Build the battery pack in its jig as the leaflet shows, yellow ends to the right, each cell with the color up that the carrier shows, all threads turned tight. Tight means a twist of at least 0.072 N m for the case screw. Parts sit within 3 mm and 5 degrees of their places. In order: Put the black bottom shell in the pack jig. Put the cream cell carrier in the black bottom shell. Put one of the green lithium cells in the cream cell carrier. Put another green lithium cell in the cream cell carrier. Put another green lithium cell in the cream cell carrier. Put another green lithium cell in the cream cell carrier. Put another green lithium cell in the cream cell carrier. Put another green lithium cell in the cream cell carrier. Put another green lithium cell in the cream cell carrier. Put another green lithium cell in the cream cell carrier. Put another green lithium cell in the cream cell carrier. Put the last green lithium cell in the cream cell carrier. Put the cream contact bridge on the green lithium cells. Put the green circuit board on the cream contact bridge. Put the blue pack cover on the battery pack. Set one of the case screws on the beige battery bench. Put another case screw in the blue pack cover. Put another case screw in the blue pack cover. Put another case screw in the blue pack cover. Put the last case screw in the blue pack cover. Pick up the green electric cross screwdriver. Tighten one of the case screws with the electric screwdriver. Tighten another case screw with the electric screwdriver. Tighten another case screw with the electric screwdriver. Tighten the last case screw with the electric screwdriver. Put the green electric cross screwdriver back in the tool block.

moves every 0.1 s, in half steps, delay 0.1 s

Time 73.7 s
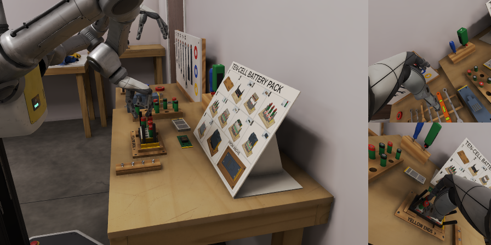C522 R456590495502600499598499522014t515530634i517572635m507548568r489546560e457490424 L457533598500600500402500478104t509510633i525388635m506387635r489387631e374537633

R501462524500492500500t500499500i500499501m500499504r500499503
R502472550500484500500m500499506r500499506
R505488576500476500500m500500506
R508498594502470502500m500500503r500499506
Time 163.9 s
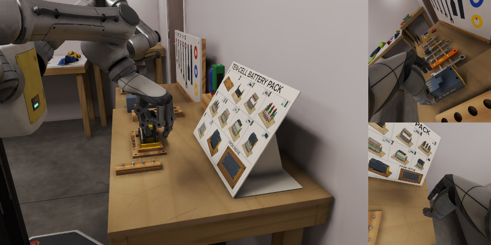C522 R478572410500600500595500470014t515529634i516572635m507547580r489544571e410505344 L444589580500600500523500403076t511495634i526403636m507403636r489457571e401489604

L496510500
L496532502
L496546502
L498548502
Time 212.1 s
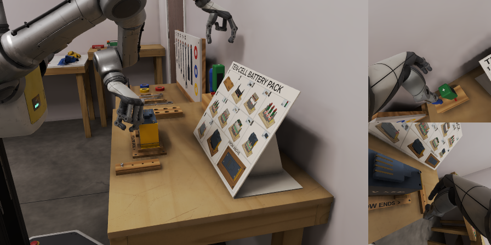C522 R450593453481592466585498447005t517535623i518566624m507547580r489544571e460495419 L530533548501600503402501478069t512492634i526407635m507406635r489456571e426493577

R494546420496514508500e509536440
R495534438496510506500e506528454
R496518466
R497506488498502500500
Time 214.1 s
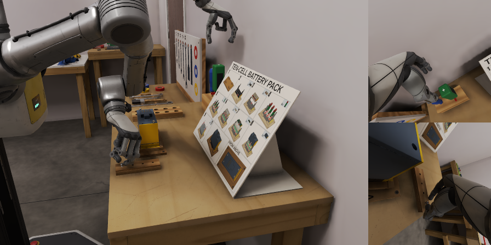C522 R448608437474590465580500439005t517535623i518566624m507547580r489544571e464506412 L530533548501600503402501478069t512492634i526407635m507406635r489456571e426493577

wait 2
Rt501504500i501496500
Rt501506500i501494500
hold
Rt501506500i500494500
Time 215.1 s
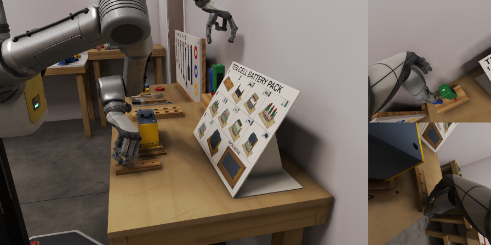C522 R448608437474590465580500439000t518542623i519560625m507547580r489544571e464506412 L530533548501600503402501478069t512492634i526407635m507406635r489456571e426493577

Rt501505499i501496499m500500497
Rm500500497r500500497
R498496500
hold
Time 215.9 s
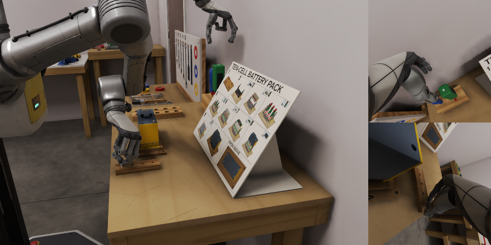C522 R448607437474590465580500439000t518542623i520559625m507547575r489544567e463505411 L530533548501600503402501478069t512492634i526407635m507406635r489456571e426493577

R500480504500498500500
R501468512500494498500
R507452530502486494500
R516438555502476490500
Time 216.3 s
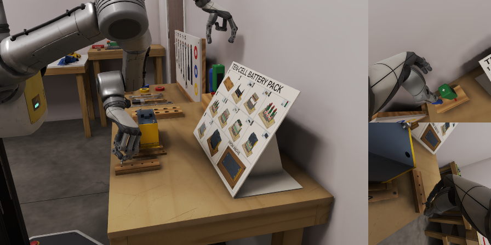C522 R449602439476590464581499442000t518543623i520559625m507547575r489544567e461500412 L530533548501600503402501478069t512492634i526407635m507406635r489456571e426493577

R521428573503468488500e476442545
R524426581505466486500e472440545
R523430575505468486500
R517442561504472490500
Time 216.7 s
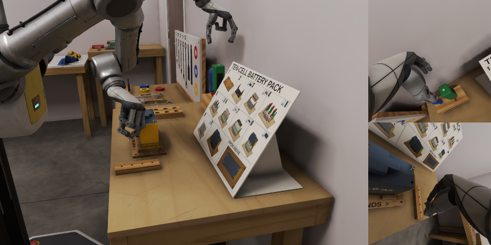C522 R454590452490592463591494459000t518543623i520559625m507547575r489544567e457490419 L530533548500600503402501478069t512492634i526407635m507406635r489456571e426494577

R510462538504480494500
R505482516
hold
hold
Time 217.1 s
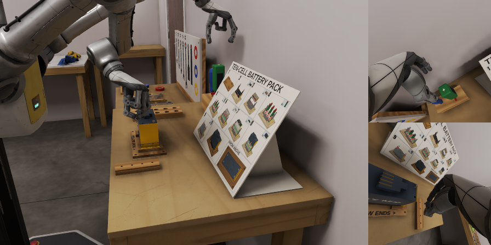C522 R457581461499593464595490472000t518543623i520559625m507547575r489544567e454484421 L530533548501600503402501478069t512492634i526407635m507406635r489456571e426494577

R498500500500500498500
hold
hold
R503502512502500498500
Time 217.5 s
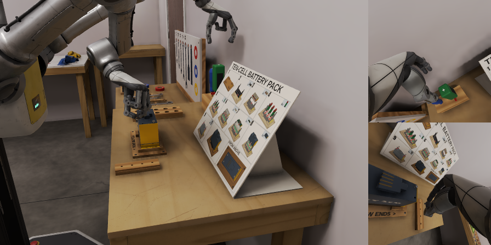C522 R457581461500593464595489472000t518543623i520559625m507547575r489544567e454484422 L530533548501600503402501478069t512492634i526407635m507406635r489456571e426493577

R511506527
R515506533502500496500
R511506531502498496500
R505502518
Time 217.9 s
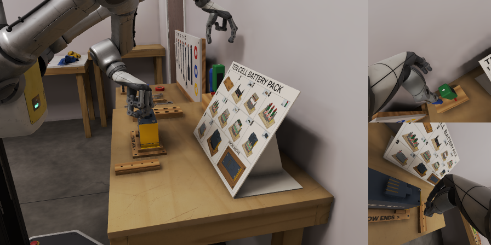C522 R460582466502594466595488472000t518543623i520559625m507547575r489544567e455486427 L530533548501600503402501478069t512492634i526407635m507406635r489456571e426493577

R500500506502500498500
hold
hold
hold
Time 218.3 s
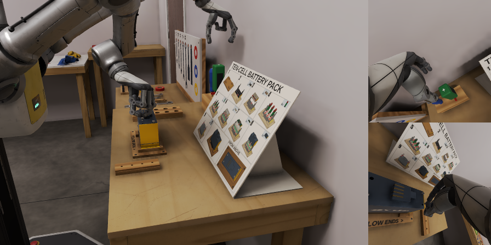C522 R460583468503594467595487472000t518543623i520559625m507547575r489544567e455486428 L530533548501600503402501478069t512492634i526407635m507406635r489456571e426493577

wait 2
R498498498
hold
R498500498
R498500498
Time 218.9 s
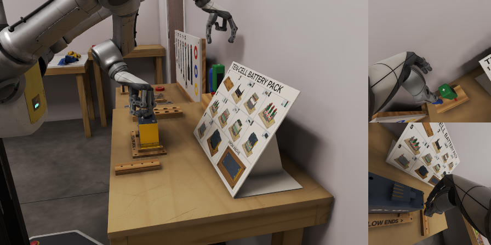C522 R460583468503594467595487472000t518543623i520559625m507547575r489544567e455486427 L530533548501600503402501478069t512492634i526407635m507406635r489456571e426493577

hold
R498502500
R496508502
R496512502
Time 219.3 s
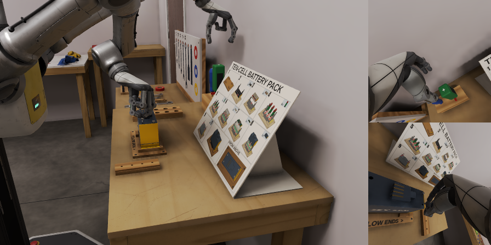C522 R460584468503594467595487472000t518543623i520559625m507547575r489544567e456487428 L530533548501600503402501478069t512492634i526407635m507406635r489456571e426493577

R500510498
R500506496
hold
hold
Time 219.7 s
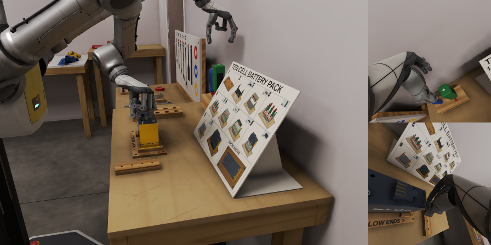C522 R461586468503594467595487472000t518543623i520559625m507547575r489544567e456488428 L530533548501600503402501478069t512492634i526407635m507406635r489456571e426493577

hold
R498502500
hold
R498504500
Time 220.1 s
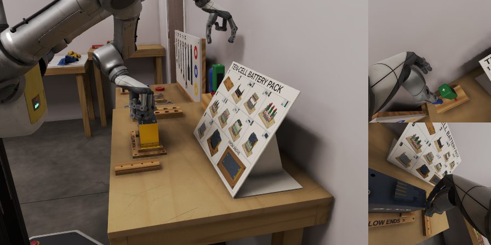C522 R461586468503594467595487472000t518543623i520559625m507547575r489544567e457488429 L530533548501600503402501478069t512492634i526407635m507406635r489456571e426493577

R498504500
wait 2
Rt501502499i500498499
Rt500499500i500499500
Ri500501500
Rt500499500
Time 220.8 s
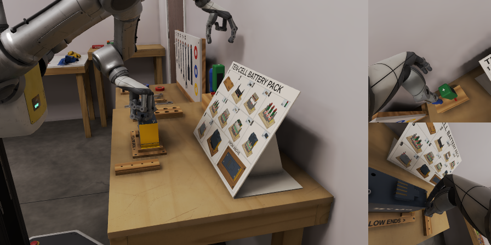C522 R461587468503594467595487472000t518542623i520559625m507547575r489544567e457489429 L530533548501600503402501478069t512492634i526407635m507406635r489456571e426494577

Rt500499500i500502500
Rt500498500i500502500
Rt499495500i499506500
Rt499494499i499507499m500500502r500500502
Ri499504499r500500503
Rm500500502r500500503
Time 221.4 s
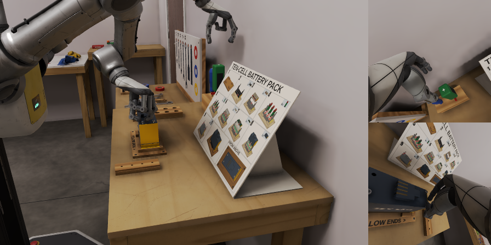C522 R461587468503594467595487472004t517537623i519566624m507547576r489544568e457489429 L530533548501600503402501478069t512492634i526407635m507406635r489456571e426493577

Rm500500502r500500502
Rm500500502r500500502
R498490498m500500502
R498474498m500500502
R498460498
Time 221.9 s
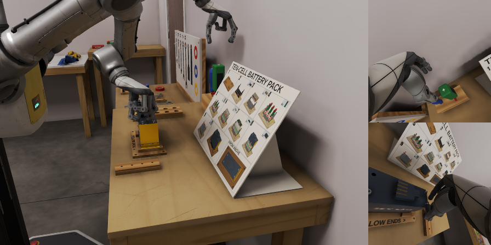C522 R461586468503594467595487472005t517535622i519567624m507547579r489543571e457488429 L530533548501600503402501478069t512492634i526407635m507406635r489456571e426493577

R496458500
R498468500
R498484500
hold
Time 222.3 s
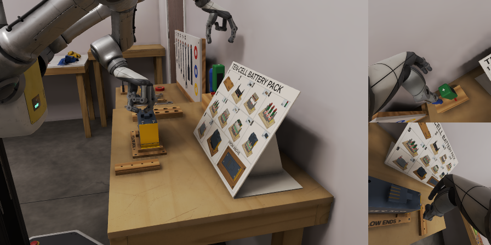C522 R460578468503594467595487472005t517535622i519567624m507547580r489544571e454484425 L530533548501600503402501478069t512492634i526407635m507406635r489456571e426493577

hold
hold
R489494526506502500500e499498520
R480492555512504501500e498498538
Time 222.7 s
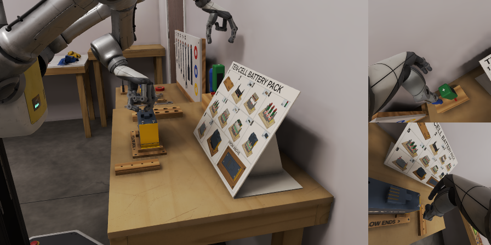C522 R461578468503594467595487472005t517535622i519567624m507547580r489544571e454484425 L530533548500600503402501478069t512492634i526407635m507406635r489456571e426493577

R470490583516504501500e500502556
R466494597518506501500e501508564
R463500600520506501500e499512570
R464510598522506501500e499518570
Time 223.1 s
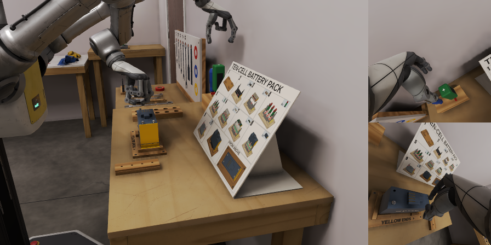C522 R455577486501598478594491467005t517535622i519567624m507547580r489544571e453484440 L530533548501600503402501478069t512492634i526407635m507406635r489456571e426494577

R468516589520506501500e501522566
R471520577518506501500e501526560
R477524563514504501500e502526550
R480528551512504501500
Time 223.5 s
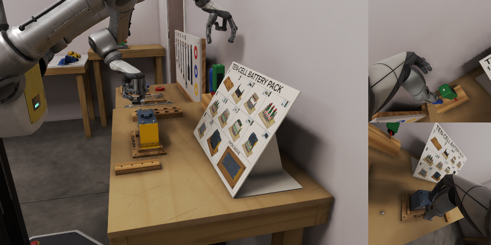C522 R449580503500599489593496462005t517535622i519567624m507547580r489544571e452487451 L530533548501600503402501478069t512492634i526407635m507406635r489456571e426493577

R482544551514504501500
R480562553514502501500
R484570537510502500500
R491560520
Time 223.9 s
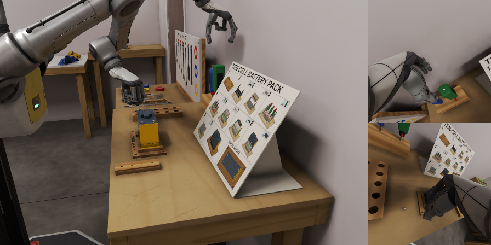C522 R445590515500600498592499460005t517535622i519567624m507547580r489544571e452494462 L530533548501600503402501478069t512492634i526407635m507406635r489456571e426493577

R496536504
R498512498
hold
hold
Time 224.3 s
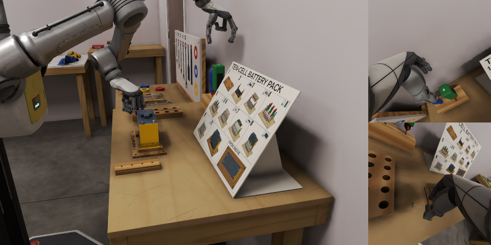C522 R444598518500600500591500459005t517535622i519567624m507547580r489544571e453500467 L530533548501600503402501478069t512492634i526407635m507406635r489456571e426493577

hold
hold
R505520514500494498500
R513542531500488498500
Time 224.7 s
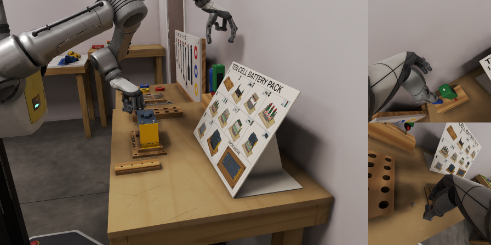C522 R444598519500600500591500459005t517535622i519567624m507547580r489544571e453500467 L530533548501600503402501478069t512492634i526407635m507406635r489456571e426493577

R515556533500486500500
R511554523502490500500
R504536510
R500512500
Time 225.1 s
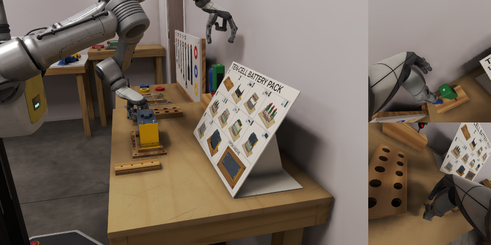C522 R447610525500600500594500467005t517535622i519567624m507547580r489544571e454508472 L530533548501600503402501478069t512492634i526407635m507406635r489456571e426493577

hold
hold
hold
hold
R498508498
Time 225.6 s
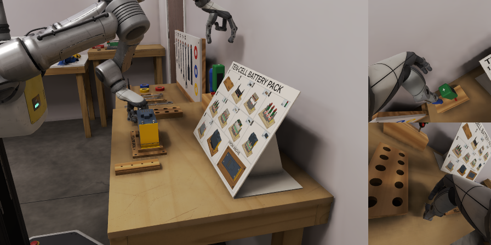C522 R447610525500600500594500467005t517535622i519567624m507547580r489544571e454509472 L530533548501600503402501478069t512492634i526407635m507406635r489456571e426493577

R498516498
R498518498
R498514498
hold
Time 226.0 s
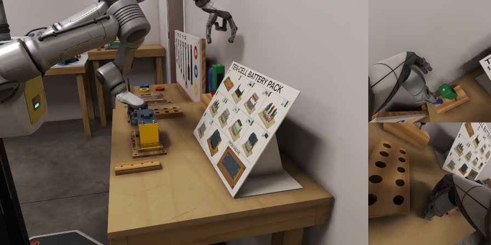C522 R447614525500600500594500467005t517535622i519567624m507547580r489544571e454511473 L530533548501600503402501478069t512492634i526407635m507406635r489456571e426493577

R498502498
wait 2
Rt501503500i500497501
Rt501505500i500496501
hold
Rt501505500i501495500
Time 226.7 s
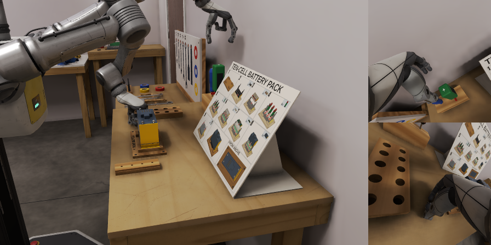C522 R447614525500600500594500467002t517537622i519565624m507547580r489544571e454512474 L530533548501600503402501478069t512492634i526407635m507406635r489456571e426493577

Rt501505500i501495500
Rt501505500
Rt501505500i500496500
Ri500496500
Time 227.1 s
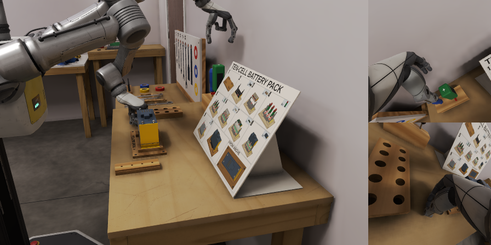C522 R447614525500600500594500467000t519544622i520559623m507547580r489544571e454512474 L530533548501600503402501478069t512492634i526407635m507406635r489456571e426493577

Rt500501500i499500500
Rt500503498i500498498m500500498r500500498
Rt500504498i500497498m500500496r500500497
Rt501505498r500500497
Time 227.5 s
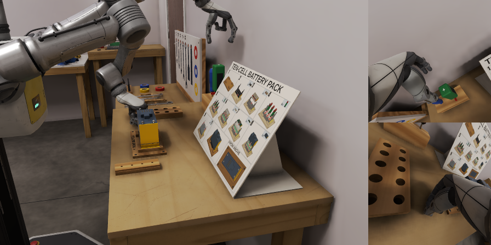C522 R447614525500600500594500467000t519545622i519558623m507547579r489544571e454512474 L530533548501600503402501478069t512492634i526407635m507406635r489456571e426493577

Rt500504499m500500496r500500497
Rm500500497r500500497
hold
R498496498i501496499m500500497r500500497
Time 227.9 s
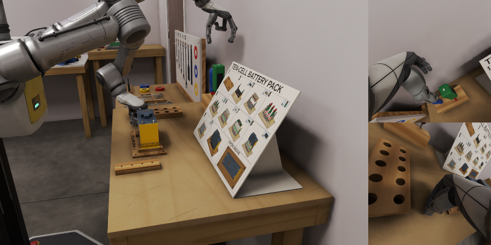C522 R447614525500600500594500467000t519545622i519558623m507547574r489544567e454512474 L530533548501600503402501478069t512492634i526407635m507406635r489456571e426493577

R498494498
R500492498t500504498m500500497r500501497
R500486498
R498482498t500505498m500501498r500501498
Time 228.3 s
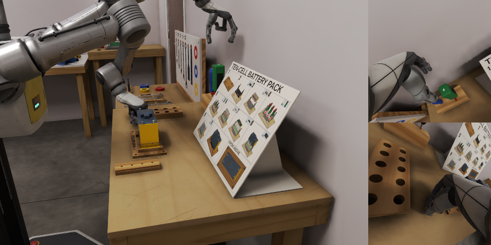C522 R447613525500600500594500467000t519545622i520558623m507547571r489544564e454511473 L530533548501600503402501478069t512492634i526407635m507406635r489456571e426493577

R498478498
R498476498
R498480498
hold
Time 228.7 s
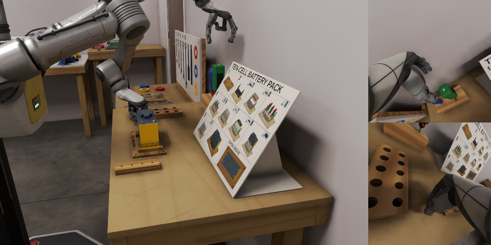C522 R447609525500600500594500467000t519545622i520558623m507548570r489545562e454508472 L530533548501600503402501478069t512492634i526407635m507406635r489456571e426493577

hold
hold
R498472494
R501444488
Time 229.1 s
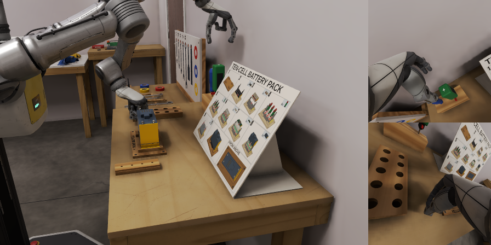C522 R447608525500600500594500467000t519545622i520558623m507548570r489545562e454508472 L530533548501600503402501478069t512492634i526407635m507406635r489456571e426493577

R503420474
R508412456
R513416439500498500500e501436422
R517430423
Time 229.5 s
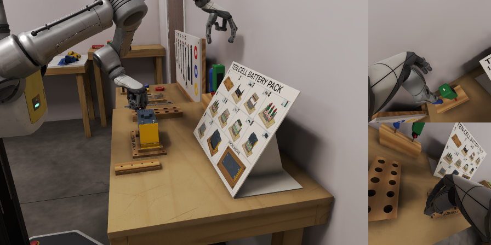C522 R448594520500600501594500467000t519545622i520558623m507548570r489545562e454498463 L530533548501600503402501478069t512492634i526407635m507406635r489456571e426493577

R520444411
R522454403498498500500
R523466399
R523476397
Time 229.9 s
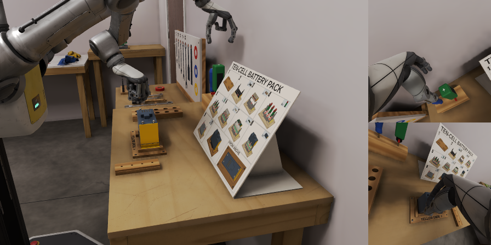C522 R453581503501600501595500469000t519545622i520558623m507548570r489545562e454487442 L530533548501600503402501478069t512492634i526407635m507406635r489456571e426493577

R523488395498500502500e497490386
R523496395
R523506395498498500500
R523518397
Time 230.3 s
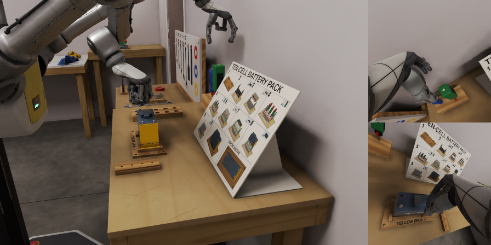C522 R458578479500600500595500470000t519545622i520558623m507548570r489545562e453485412 L530533548501600503402501478069t512492634i526407635m507406635r489456571e426494577

R523530399
R522536403500498500500e484530399
R520542407e480532405
R518548409e478536413
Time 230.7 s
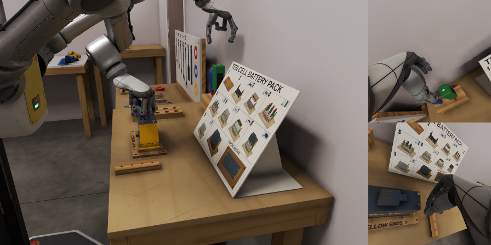C522 R463584460500600501596500471000t519545622i520558623m507548570r489545562e451489395 L530533548501600503402501478069t512492634i526407635m507406635r489456571e426493577

R518560417498500498500
R515568431
R510566454
R503556478
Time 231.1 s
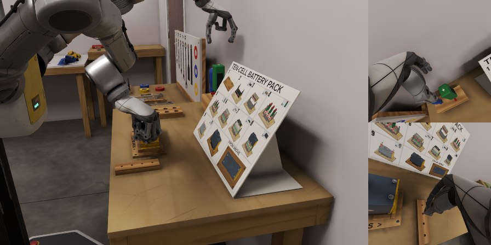C522 R467598441500600500596500471000t519545622i520558623m507548570r489545562e448500377 L530533547501600503402501478069t512492634i526407635m507406635r489456571e426494577

R498534494
R498510500
hold
hold
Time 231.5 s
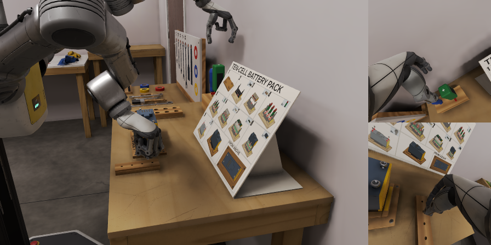C522 R468605440500600500596500471000t519545622i520558623m507548570r489545562e449503378 L530533548500600503402501478069t512492634i526407635m507406635r489456571e426493577

hold
hold
R498498502
R498498504
hold
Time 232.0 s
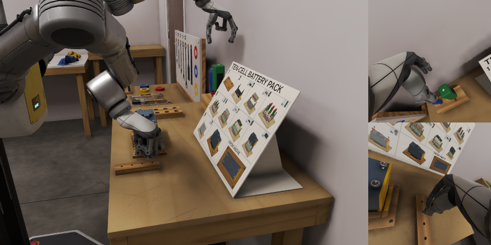C522 R468604440500600500596500471000t519545622i520558623m507548570r489545562e449503378 L530533548501600503402501478069t512492634i526407635m507406635r489456571e426493577

hold
R498498500
hold
R496506500500498500500
R496518502
R496526502
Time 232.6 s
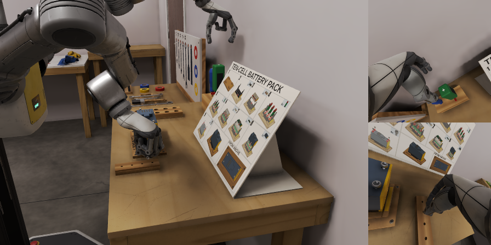C522 R468605440500600500596500472000t519545622i520558623m507548570r489545562e450503378 L530533548501600503402501478069t512492634i526407635m507406635r489456571e426493577

R496522502
R496514500
hold
hold
